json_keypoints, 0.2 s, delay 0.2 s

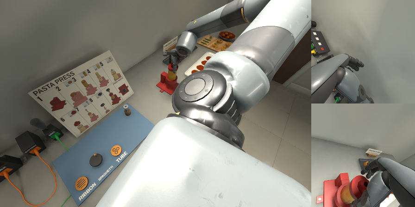R 348 -632 184, 0 0 -100, 63 -78 0, 70, tips 17 3 124, 28 90 125, 6 90 125, -13 40 66. L 475 281 495, 50 -87 4, -82 -45 36, 96, tips 17 13 122, 29 -106 123, 6 -107 125, -18 -107 121. Base. Head -56 55. Camera 90 -60 681, 32 -47 -82, -83 -56 0
{"right": {"points": [348.8, -631.6, 304.4, 320.0, -596.5, 184.5, 376.7, -667.0, 184.3], "thumb": [17.0, 3.0, 123.7], "index": [27.5, 90.1, 125.0], "middle": [5.6, 89.7, 124.8], "ring": [-13.1, 40.1, 66.3]}, "left": {"points": [415.2, 384.8, 490.8, 427.3, 254.5, 516.2, 522.0, 306.8, 474.4], "thumb": [16.9, 12.6, 122.0], "index": [29.1, -105.9, 123.5], "middle": [5.6, -106.9, 124.6], "ring": [-18.0, -107.0, 121.0]}, "base": [0.0, 0.0, 0.000], "head": [-0.978, 0.964]}

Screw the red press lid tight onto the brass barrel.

{"right": {"points": [348.4, -632.3, 304.2, 322.9, -600.3, 184.3, 373.3, -663.9, 184.1], "thumb": [17.0, 8.0, 123.7], "index": [27.5, 86.1, 125.0], "middle": [5.6, 84.7, 124.8], "ring": [-13.3, 40.4, 66.0]}, "left": {"points": [415.3, 385.1, 490.6, 427.4, 254.8, 516.0, 522.1, 307.1, 474.2]}, "head": [-0.976, 0.963]}
